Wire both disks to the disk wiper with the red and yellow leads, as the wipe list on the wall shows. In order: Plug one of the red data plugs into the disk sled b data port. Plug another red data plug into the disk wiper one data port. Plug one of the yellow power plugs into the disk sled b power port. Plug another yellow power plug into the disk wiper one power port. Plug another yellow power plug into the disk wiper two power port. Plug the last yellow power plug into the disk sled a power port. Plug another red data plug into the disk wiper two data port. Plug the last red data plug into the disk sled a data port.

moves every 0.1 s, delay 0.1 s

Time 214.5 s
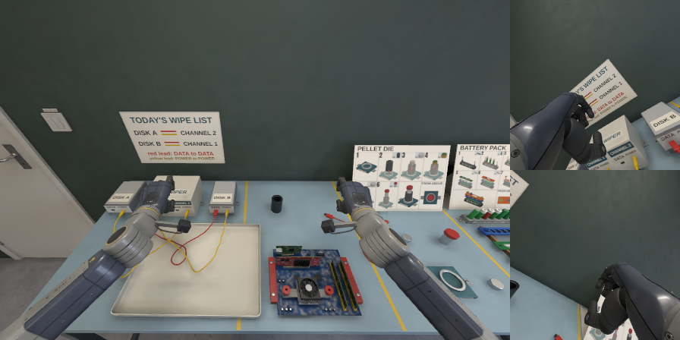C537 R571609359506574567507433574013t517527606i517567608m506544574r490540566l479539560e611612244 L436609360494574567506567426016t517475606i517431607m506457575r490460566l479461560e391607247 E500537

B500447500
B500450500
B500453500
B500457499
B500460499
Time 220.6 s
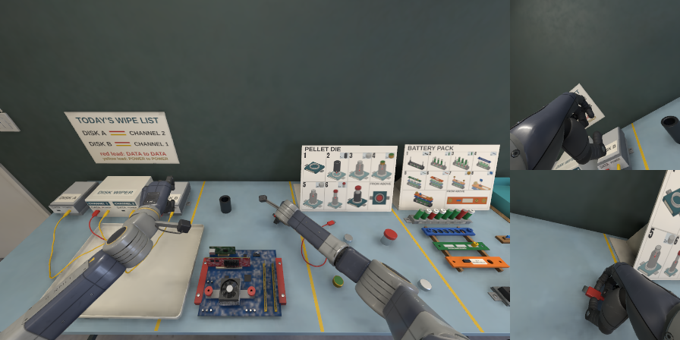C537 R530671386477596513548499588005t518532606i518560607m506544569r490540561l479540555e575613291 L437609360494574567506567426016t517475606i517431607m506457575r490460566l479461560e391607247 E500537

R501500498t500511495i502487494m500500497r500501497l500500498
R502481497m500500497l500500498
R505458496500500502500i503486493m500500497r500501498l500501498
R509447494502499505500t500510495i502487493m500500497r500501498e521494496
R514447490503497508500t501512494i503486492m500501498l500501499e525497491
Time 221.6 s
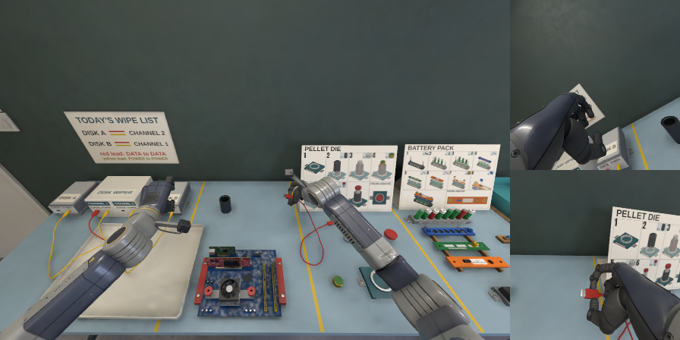C537 R540628378455587520542501591004t516533607i528558608m507545562r490542556l478542551e593611281 L437609359494574567506567426016t517475606i517431607m506457575r490460566l479461560e391606247 E500537

R517451487505497513500t504512493r500501500e515497489
R517452487505496513500e514497490
R517451488505496513500t505512492i493487491e513496491
R517451488505497514500e511496493
R516452488505497515500e510496494
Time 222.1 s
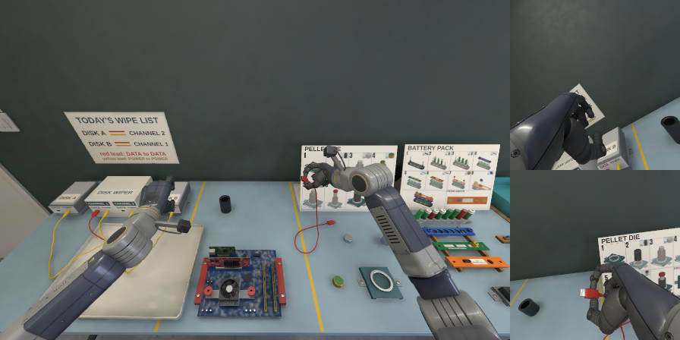C537 R548603373436573524537501593004t517533607i527558609m507545562r490543556l478542551e599610276 L437609360494574567506567426016t517475606i517431607m506457575r490460566l479461560e391607247 E500537

R516452487505496516500e509496495
R516452487505496515500t505512492i496486490e508495496
R515452488505497515500e507494498
R514452488505497515500e506493501
R514452489505496515500t502512493i503488493e505492503
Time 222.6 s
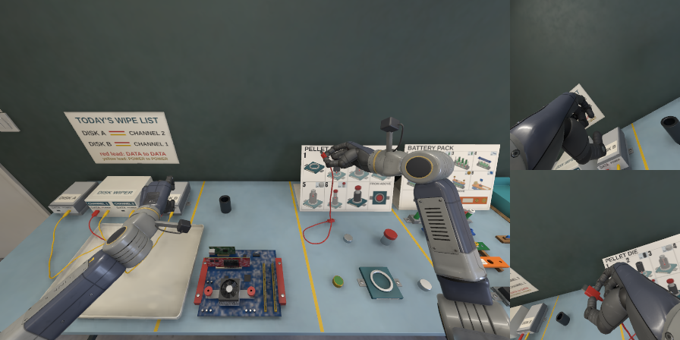C537 R555576366417549526530502595005t521532607i518560608m507545562r490543556l478542551e604607274 L437609360494574567506567426016t517475606i517431607m506457575r490460566l479461560e391606247 E500537

R514451489505496514500e505490505
R513451490504497514500e506487507
R511451490504497514500t500510495e506486508
R511451491503497513500t499506497i499492495r500501499
R510450491503497512500t498504498i499493496
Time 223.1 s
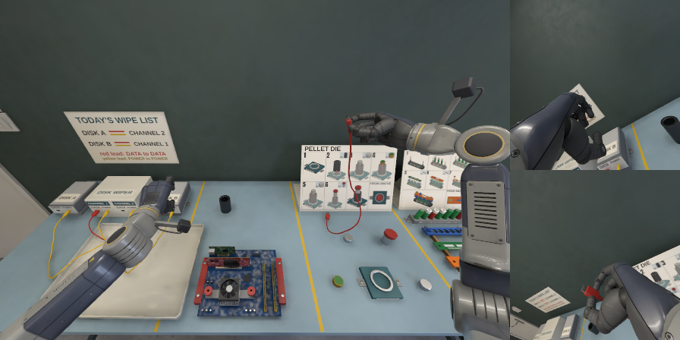C537 R562548361405523523524501597005t522533606i520560609m507545562r490543556l478542551e608601276 L437608360494574567506567426016t517475606i517431607m506457575r490460566l479461560e391606247 E500537

R509450492503498511500
R508450493503498510500i501494497
R507449493502498509500t499506497i501493496e506473511
R506448494502498508500t499505497i501494497e506470510
R505447495502499506500e504465512
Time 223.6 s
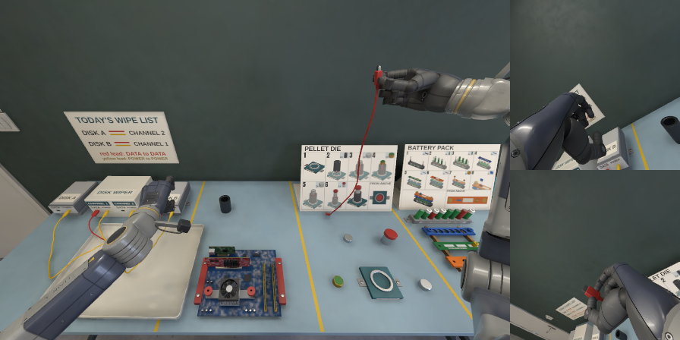C537 R567519357402504519519501598005t520532606i518560608m507545562r490544556l478542551e610588283 L437608360494574567506567426016t517475606i517431607m506457575r490460566l479461560e391606247 E500537

R503447496501499504500e503460512
R501447498e502456510
R499451499500500501500t499506497i501492496
R499470498t500507496i502491495
R499490498t500508495i502490494
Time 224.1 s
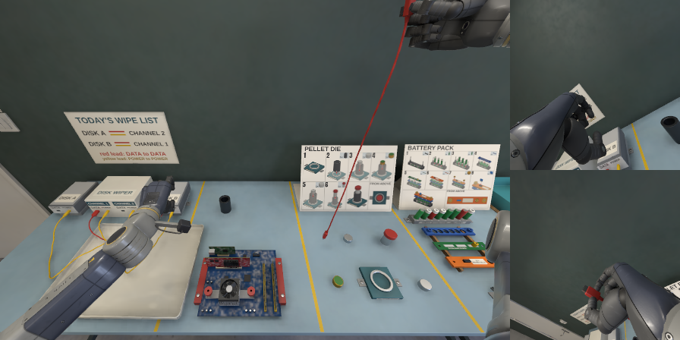C537 R568491356402499518518500598005t520532606i518560608m507545562r490544556l478542551e612566288 L437609360494574567506567426016t517475606i517431607m506457575r490460566l479461560e391607247 E500537

Rt500510495i503488494
R501500499t500511494i503487492
hold
Rt500512494i500487492
hold
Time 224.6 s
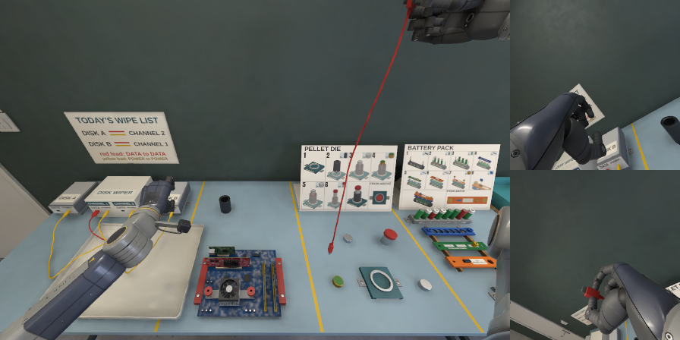C537 R568491356402498518518501598005t519533606i522559608m507545562r490544556l478542551e612564289 L437609360494574567506567426016t517475606i517431607m506457575r490460566l479461560e391606247 E500537

hold
B500502500
B500506500
B500511500
B500516500
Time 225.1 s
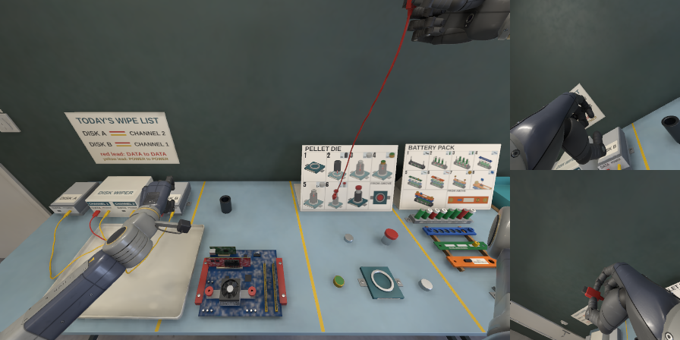C537 R568491356402498518518501598005t519532606i519560608m507545562r490544556l478542551e611564289 L436608359493574567506567426016t517475606i517431607m506457575r490460566l479461560e390606247 E500537

B500520500
B500525500
Rt501510495i501488493 B501529500
Rt500506497i500492496 B501532500
Rt500504497i500493496 B500536500
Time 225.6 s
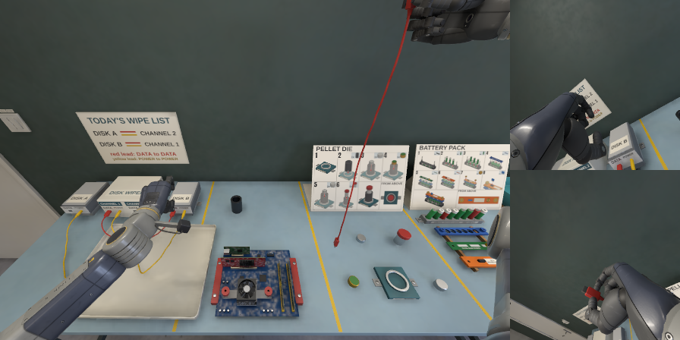C537 R568491356402498518518500598005t519532607i518560608m507545562r490544556l478542551e613564289 L436609360494574567506567426016t517475606i517431607m506457575r490460566l479461560e392606247 E500537

B500540500
B501543500
B501547500
B500551500
B500554500
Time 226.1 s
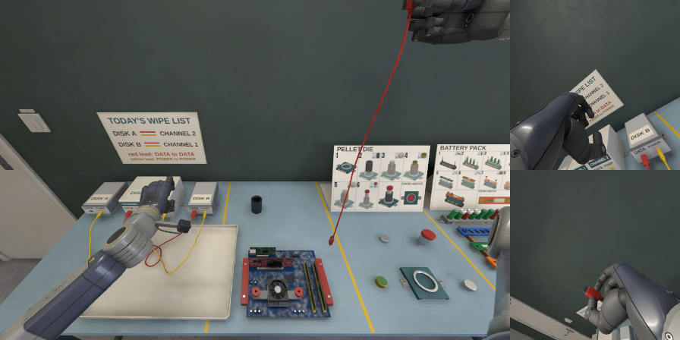C537 R568491356402498518518501598005t519532606i518560608m507545562r490544556l478542551e614564289 L436609360494574567506567426016t517475606i517431607m506457575r490460566l479461560e393606247 E500537

B500556501
B501559501
B501561500
B501563500
B500565500
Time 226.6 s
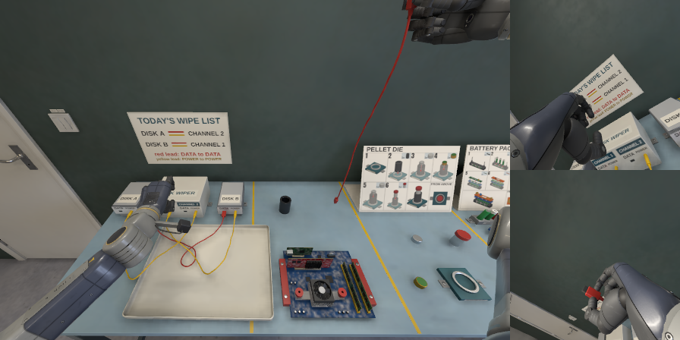C537 R568491356402498518518501598005t519532606i518560608m507545562r490544556l478542551e615564289 L436609360494574567506567426016t517475606i517431607m506457575r490460566l479461560e394606247 E500537

B500567500
B501569500
B501570500
B501570500
B501570500
